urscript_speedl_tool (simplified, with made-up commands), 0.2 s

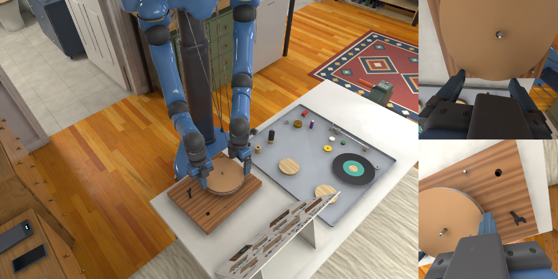R -86 1013 692, 8 98 -16, -85 -2 -53, 0. L 66 1014 795, 1 100 2, -54 -1 84, 94. Base. Camera 1109, -5 73 68, 100 6 0

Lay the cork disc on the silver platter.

right: speedl(in_tool([-0.002, -0.001, 0.012, 0.00, 0.00, 0.00]), a=5)
right: rq_move(255)
left: speedl(in_tool([0.004, -0.004, 0.013, 0.00, 0.00, 0.00]), a=5)
left: rq_move(0)
set_base([0.000, 0.000, 0.00])
